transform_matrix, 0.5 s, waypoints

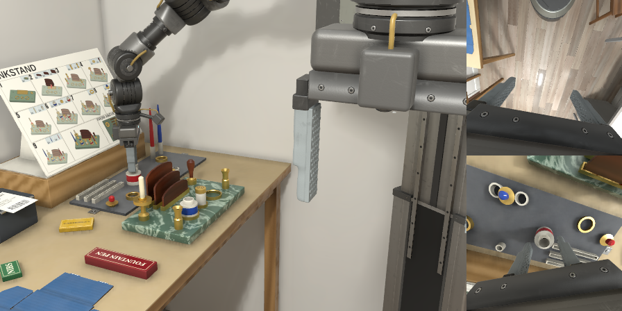R 325 -696 868, -1 0 -100, 47 88 0, 50. L 569 395 1233, 0 -1 -100, -50 87 -1, 110. Base. Camera 858 633 1398, -52 -79 -34, -83 55 -1
right matrix: -0.884 0.468 -0.005 0.325 0.468 0.884 -0.001 -0.696 0.004 -0.004 -1.000 0.868; gripper: 0.050
left matrix: -0.868 -0.496 0.002 0.569 -0.496 0.868 -0.005 0.395 0.001 -0.005 -1.000 1.233; gripper: 0.110
base: 0.000 0.000 0.000

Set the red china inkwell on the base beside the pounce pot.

right matrix: -0.889 0.458 -0.002 0.325 0.458 0.889 0.000 -0.696 0.001 -0.001 -1.000 0.841
left matrix: -0.875 -0.484 0.003 0.569 -0.484 0.875 0.001 0.395 -0.003 0.000 -1.000 1.233
base: 0.000 0.000 0.001
